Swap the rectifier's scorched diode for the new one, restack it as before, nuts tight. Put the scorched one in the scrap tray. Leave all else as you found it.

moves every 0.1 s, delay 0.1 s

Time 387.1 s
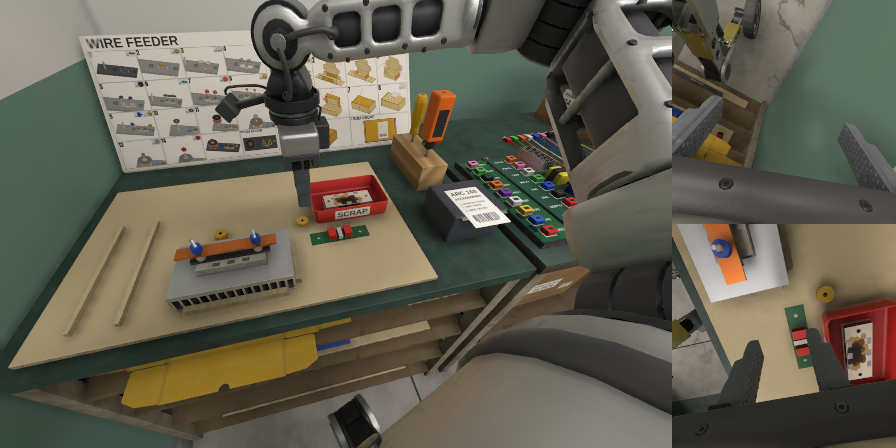C544 R487561338500600500478500597042e559500331 L420538180500600500414500449110e421473251 E470545

R529531514
R518542508
R508545504
R502541501e497512504
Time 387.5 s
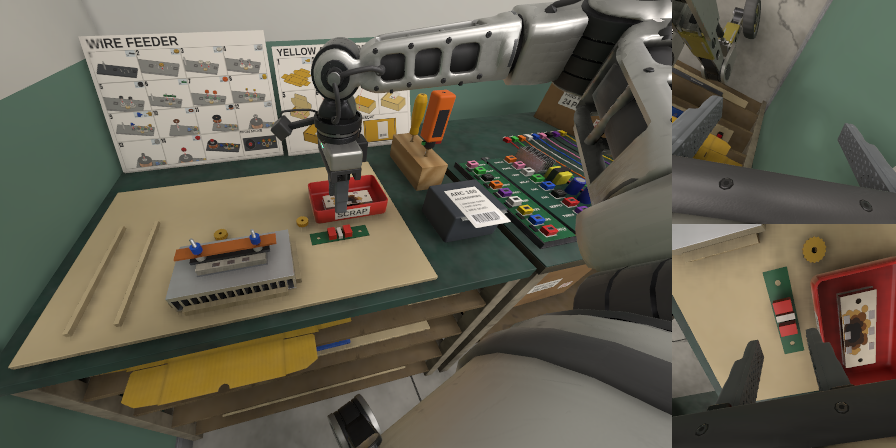C544 R500576345500600500478500597042e570510331 L420538180500600500414500449110e421473251 E470545

R500530500
R499518500
R500508500
hold
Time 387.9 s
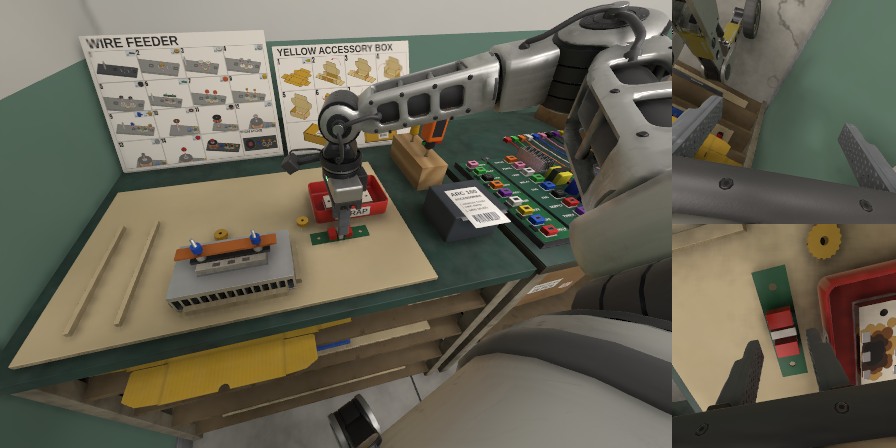C544 R500587345500600500478500597042e568512332 L420538180500600500414500449110e421473251 E470545

R500500500
hold
R500501500
R500505500
R500511500
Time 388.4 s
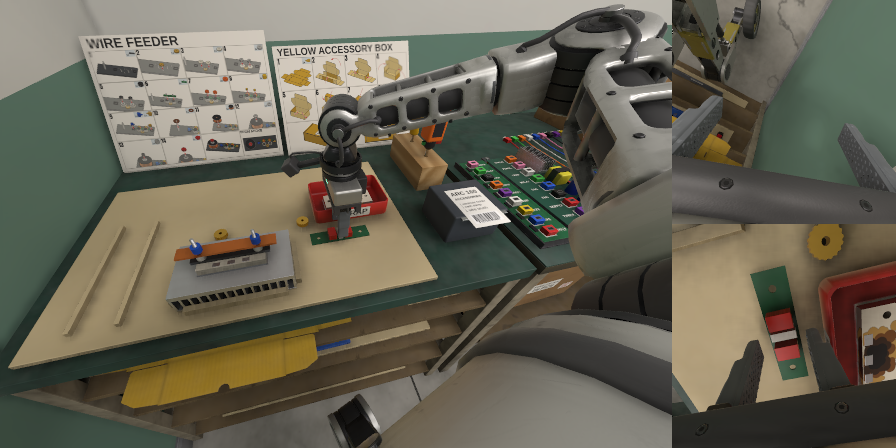C544 R501588345500600500478500597042e568512332 L420538180500600500414500449110e421473252 E470545

R500513500
R500512500
R500507500
hold
